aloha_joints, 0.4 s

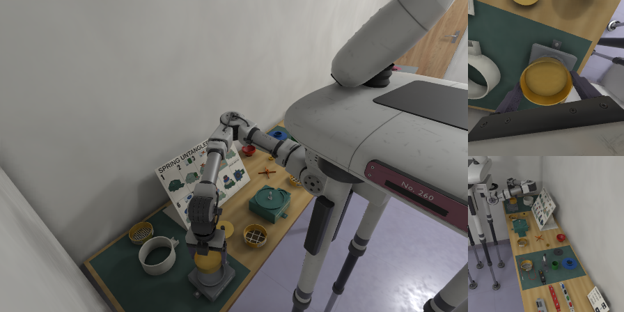R joints -10 101 -97 128 -86 77 2, 350 365 110, 0 1 -100, -71 -71 -1, 91. Torso joints 643. Base. Camera -68 524 814, 68 -45 -57, -57 -82 -4
[-0.172, 1.757, -1.692, 2.236, -1.506, 1.351, 0.036, 0.83, 0.643, 0.000, 0.000, 0.000]

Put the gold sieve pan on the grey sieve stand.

[-0.211, 1.722, -1.759, 2.232, -1.575, 1.320, 0.076, 0.74, 0.643, 0.000, 0.000, 0.000]
